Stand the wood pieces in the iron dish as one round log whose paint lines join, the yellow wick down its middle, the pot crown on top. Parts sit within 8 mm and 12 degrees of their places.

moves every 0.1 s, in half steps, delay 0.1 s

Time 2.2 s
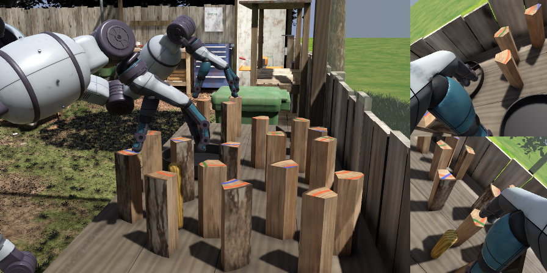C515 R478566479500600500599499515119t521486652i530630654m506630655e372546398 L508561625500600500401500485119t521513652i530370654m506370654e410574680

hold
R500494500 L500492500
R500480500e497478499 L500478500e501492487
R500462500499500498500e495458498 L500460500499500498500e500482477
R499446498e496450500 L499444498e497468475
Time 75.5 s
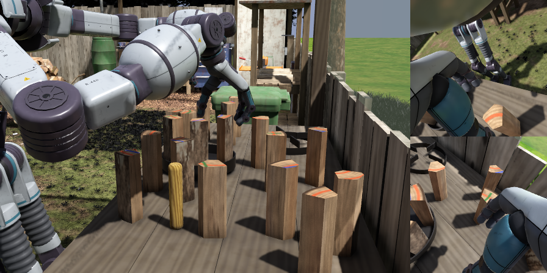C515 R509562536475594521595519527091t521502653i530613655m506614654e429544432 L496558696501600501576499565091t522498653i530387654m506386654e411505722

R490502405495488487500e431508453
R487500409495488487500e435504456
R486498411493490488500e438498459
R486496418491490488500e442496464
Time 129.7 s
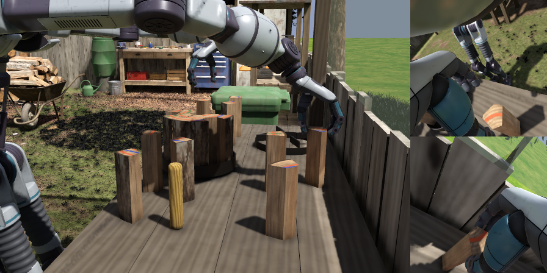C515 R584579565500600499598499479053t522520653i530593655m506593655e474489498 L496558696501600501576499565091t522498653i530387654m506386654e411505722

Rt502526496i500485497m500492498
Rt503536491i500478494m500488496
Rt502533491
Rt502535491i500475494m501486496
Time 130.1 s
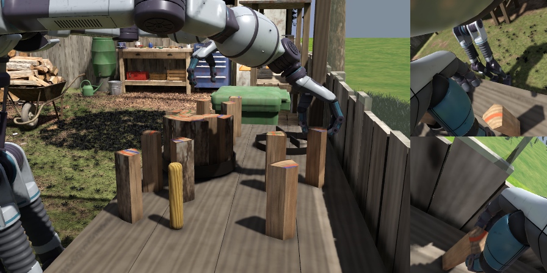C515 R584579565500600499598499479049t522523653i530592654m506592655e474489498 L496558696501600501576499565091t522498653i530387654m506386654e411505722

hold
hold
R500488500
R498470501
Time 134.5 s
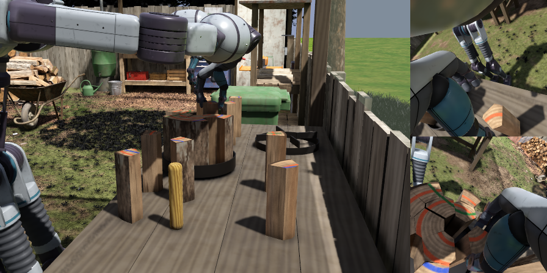C515 R503567612502600499415502553048t522523653i530592654m506592655e474509506 L496558696501600501576499565091t522498653i530387654m506386654e411505722

R499502496
R500504494
R500508487
R499508485
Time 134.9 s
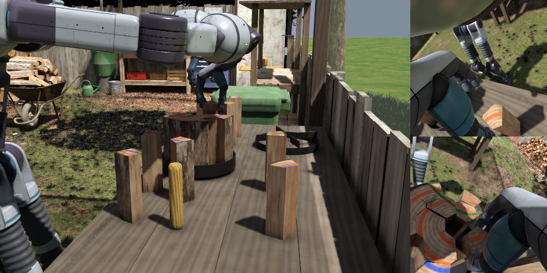C515 R503568612502600499415502553048t522523653i530592654m506592655e473509505 L496558696501600501576499565091t522498653i530387654m506386654e411505722

R500506487502498499500
R500506494
R499512498500500500500
R498518501
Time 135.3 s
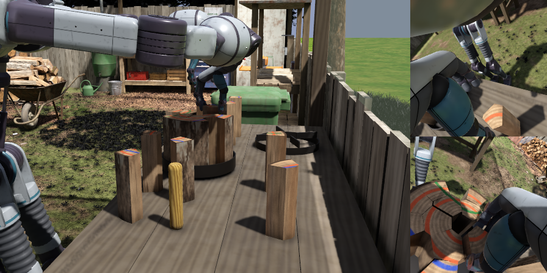C515 R503570609502600500415501553048t522523653i530592654m506592655e473511503 L496558696501600501576499565091t522498653i530387654m506386654e411505722

R498522501
R500520500e499504503
R500514500
R500506500
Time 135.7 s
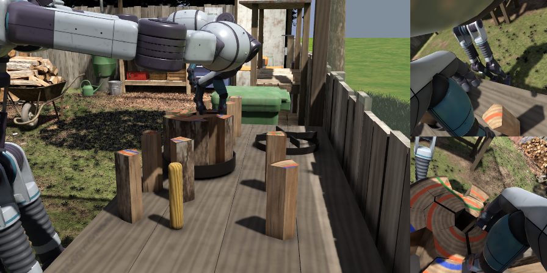C515 R503574609502600500415501553048t522523653i530592654m506592655e473513503 L496558696501600501576499565091t522498653i530387654m506386654e411505722

hold
R500502500
R500502500
hold
Rt498506499i500501500m500507500
Rt495488499i500513500m500512500
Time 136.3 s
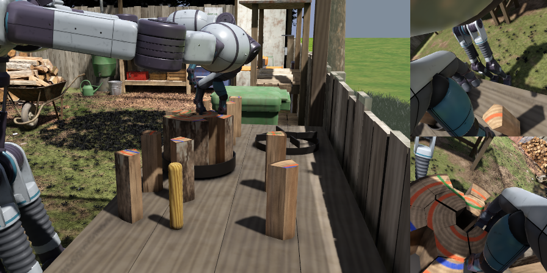C515 R503575609502600500415501553048t522523653i530592654m506591655e473513503 L496558696501600501576499565091t522498653i530387654m506386654e411505722

Rt495486499i500514500m500512500
Rt497486499i500513499
R500500500t499498500i500502500m500498500
Rt500506500i500495500m500495500
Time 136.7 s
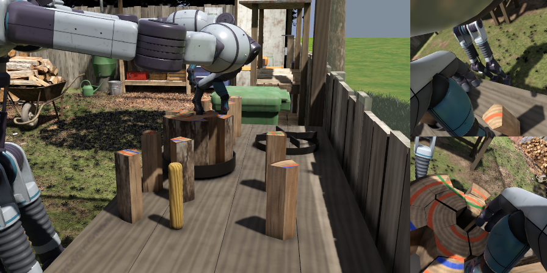C515 R503575609502600500415501553074t518510652i530605654m506604655e473513503 L496558696501600501576499565091t522498653i530387654m506386654e411505722

Rt501508501i500489500m500495500
hold
Rt500503500
Rt500503500
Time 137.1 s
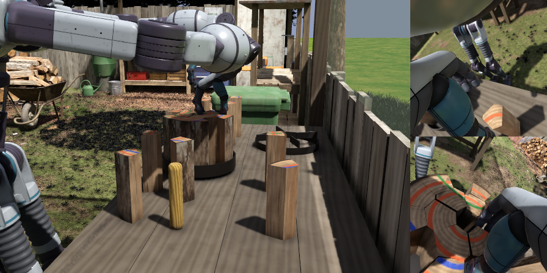C515 R503576609502600500415501553061t518517653i530597654m506599655e473513503 L496558696501600501576499565091t522498653i530387654m506386654e411505722

Rm500501500
Rt500502500
R500500500
hold
Le501488502
Le501474502
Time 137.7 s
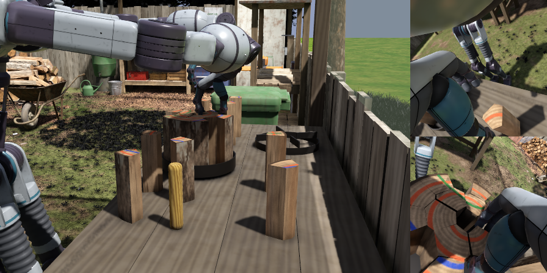C515 R503576609502600500415501553057t518520653i530596654m506599655e473513503 L496558696501600501576499565091t522498653i530387654m506386654e411505722

Le501466502
Le501464502
Le503468501
Le502468499
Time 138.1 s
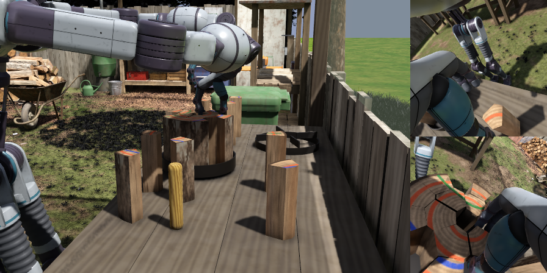C515 R503576609502600500415501553057t518520653i530596654m506599655e473513503 L496558696501600501576499565091t522498653i530387654m506386654e411499722

Rt501501500 Le502466499
Le504466499
Le506470498
L499498498e503466497
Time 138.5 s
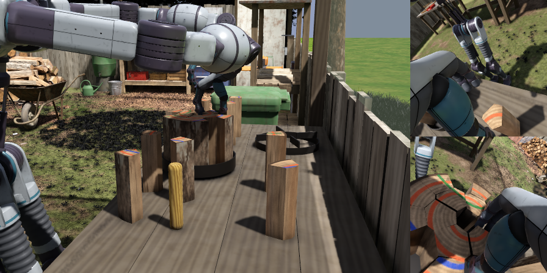C515 R503576609502600500415501553057t519520653i530595654m506599655e473514503 L496558696501600501576499565091t522498653i530387654m506386654e411492722

Le502462495
hold
hold
hold
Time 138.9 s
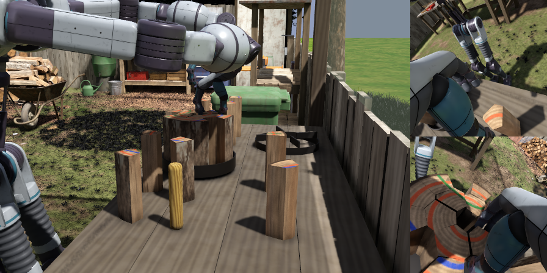C515 R503576609502600500415501553057t519520653i530595654m506599655e472513503 L496558696501600501576499565091t522498653i530387654m506386654e412485721

Rt501500501
hold
Rt502500501
Rt502501500
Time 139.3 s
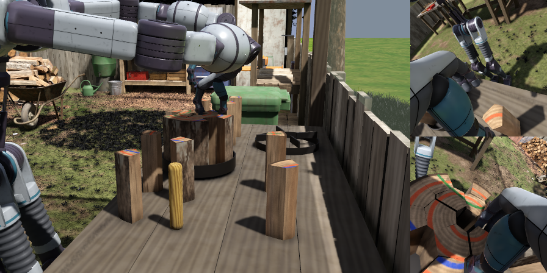C515 R503576609502600500415501553057t519520654i530595654m506599655e473513503 L496558696501600501576499565091t522498653i530387654m506386654e412485721

Rt502501499
R500492500t501496499i500504500 L500508500t500496500i500505500m500504500
R500478500t501491499i500508500m500504499 L500520500498498501500t500495500i500506500m500505500
R497460493500504500500t500488500i500511501m500508500 L500538500500496500500t500495500i500506500m500505500e504508499
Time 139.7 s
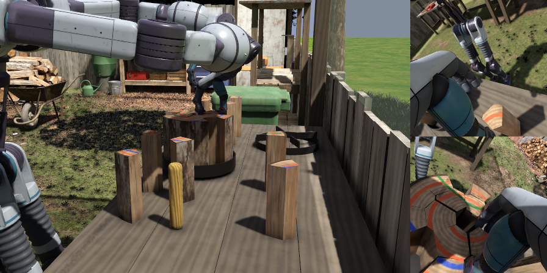C515 R503574609502600500415501553060t521518653i530598654m506600655e473513503 L496559696501600501576499565087t522496653i530390654m506388654e412485721

R494446479500512500500t500489500i500511500m500510500 L500556500500496500500t500495500i500506500m500505500e506512498
R488446455500528500500t500491500i500509500m500509500 L501566497500496500500t500495500i500506500m500505500e507518497
R480458429501548502500t500495500e481478375 L500568496t500496500i500506500m500505500e507524497
R477470415503562501500e466480351 L500554496t499496500i500506500m500505500e506520498
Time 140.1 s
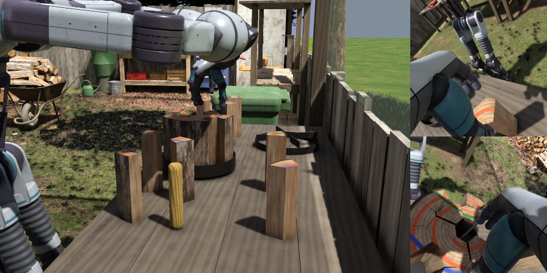C515 R501564603502600499424502565086t521505653i530611655m506611655e472508494 L496572696500600500574500567073t522490653i530397654m506395654e413488721

R476478413503570501500e455480350 L499538498t499496500i500505500m500505500e503512497
R474486418503572501500e446482360 L497524499t500496500i500505500m500505500
R476490424503572501500e440476369 Lt500496500i500505500m500505500
R477492425503570501500e438470380 Lt500496500i500505500m500505500
